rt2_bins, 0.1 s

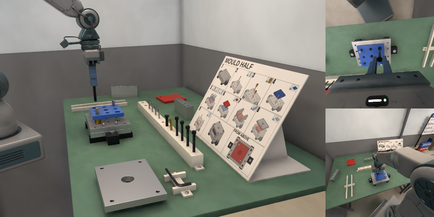R 388 -109 1035, 0 0 -100, 42 91 0, 16. Base. Camera -190 -1102 1263, 65 70 -29, 73 -68 -3

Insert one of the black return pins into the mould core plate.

0 128 129 127 128 128 128 255 128 128 128
